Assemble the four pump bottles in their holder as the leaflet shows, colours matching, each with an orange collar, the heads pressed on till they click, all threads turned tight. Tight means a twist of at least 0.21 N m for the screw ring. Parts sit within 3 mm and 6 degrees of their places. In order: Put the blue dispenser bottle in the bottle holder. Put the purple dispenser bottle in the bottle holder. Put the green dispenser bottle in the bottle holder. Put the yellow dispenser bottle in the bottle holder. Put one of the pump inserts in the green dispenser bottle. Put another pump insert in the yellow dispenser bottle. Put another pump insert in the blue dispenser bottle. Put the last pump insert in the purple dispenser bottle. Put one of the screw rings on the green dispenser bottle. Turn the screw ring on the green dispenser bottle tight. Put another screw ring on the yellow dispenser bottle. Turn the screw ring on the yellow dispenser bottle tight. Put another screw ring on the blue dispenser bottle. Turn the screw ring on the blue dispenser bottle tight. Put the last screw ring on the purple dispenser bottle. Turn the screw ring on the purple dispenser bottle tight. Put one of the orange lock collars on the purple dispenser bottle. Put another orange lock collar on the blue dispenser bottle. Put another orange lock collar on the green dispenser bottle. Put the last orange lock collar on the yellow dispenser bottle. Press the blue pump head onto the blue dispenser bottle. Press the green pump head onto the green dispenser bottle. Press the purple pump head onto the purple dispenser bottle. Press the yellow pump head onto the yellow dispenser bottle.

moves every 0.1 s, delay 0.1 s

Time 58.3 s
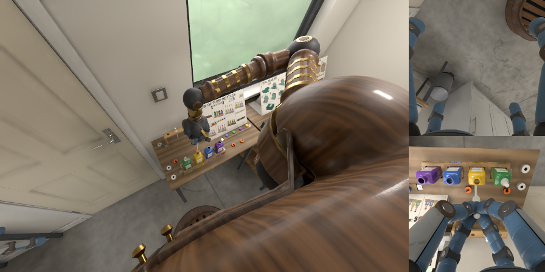C555 R490657351499600501403499525005t500488680i512500679m500513680r487500679e588559377 L347636226500600500582500557195t500610679i610500679m500390679r390500679e370608134 E465555

hold
hold
hold
R502502500498500500500
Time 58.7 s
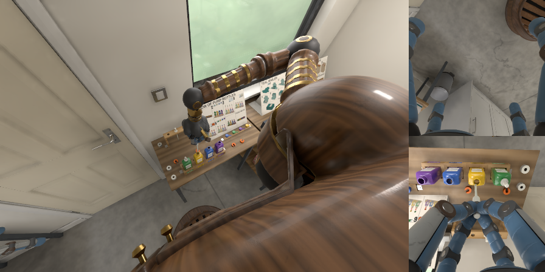C555 R490656351500600501403499524005t500488680i512500679m500513680r487500679e588559377 L347636226500600500582500557195t500610679i610500679m500390679r390500679e370608134 E465555

R502505501496500500500
R502508500
R501512499498500500500
R501521499
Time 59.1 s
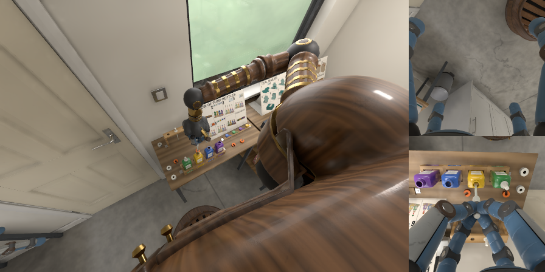C555 R491659351500600497403500524005t500488680i512500679m500513680r487500679e589561377 L347636226500600500582500557195t500610679i610500679m500390679r390500679e370608134 E465555

R501530500
R501537499e496523502
R502539500e495523501
R502535499
